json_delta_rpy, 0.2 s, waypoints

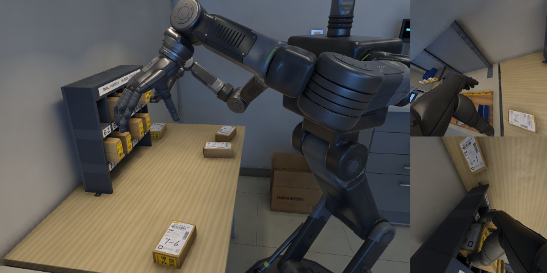R 473 -615 1103, 100 6 -1, -1 0 -100, 74, tips 14 3 125, 23 92 126, 7 92 125, -10 43 56, -22 42 51. L 566 93 1203, 0 0 -100, -100 0 0, 96, tips 15 12 123, 21 -106 124, 4 -106 125, -13 -107 122, -28 -104 102. Base. Camera 641 686 1412, -30 -87 -40, -94 33 -3

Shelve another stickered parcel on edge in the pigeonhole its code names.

{"right": {"position": {"x": -0.2, "y": 0.4, "z": -3.5}, "rotation": {"roll": -0.1, "pitch": -0.2, "yaw": 0.0}, "grip": 0.82, "thumb": {"thumb_x": 0.3, "thumb_y": -2.0, "thumb_z": 0.0}, "index": {"index_x": 0.1, "index_y": 2.8, "index_z": -0.1}, "middle": {"middle_x": -0.1, "middle_y": 3.6, "middle_z": -0.1}, "ring": {"ring_x": -0.1, "ring_y": 0.3, "ring_z": -0.3}, "little": {"little_x": 0.7, "little_y": -0.9, "little_z": 0.0}}, "left": {"position": {"x": 0.3, "y": -0.3, "z": -0.1}, "rotation": {"roll": -0.1, "pitch": 0.0, "yaw": 0.0}}, "base": {"forward": -0.1, "left": -0.8, "turn_left": 0.0}}
